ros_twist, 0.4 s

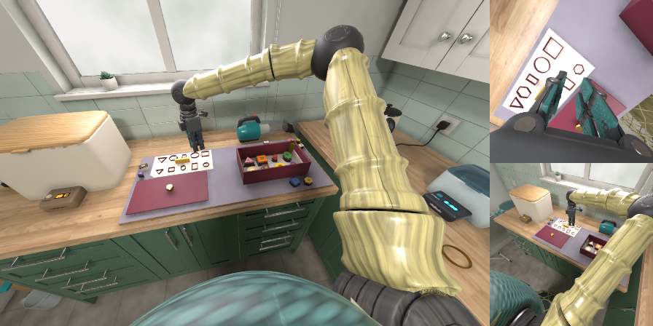R 778 -38 138, 0 -1 -100, -97 -24 1, 28. Base. Head -20 42. Camera 128 -30 582, 70 -26 -67, -35 -94 0

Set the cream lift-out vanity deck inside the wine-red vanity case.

twist: {linear: {x: 0.085, y: 0.164, z: -0.057}, angular: {x: 0.00, y: 0.01, z: -0.67}}
gripper: {position: 0.028}
cmd_vel: {linear: {x: 0.000, y: 0.000}, angular: {z: 0.000}}
head: {pan: 0.00, tilt: 0.00}
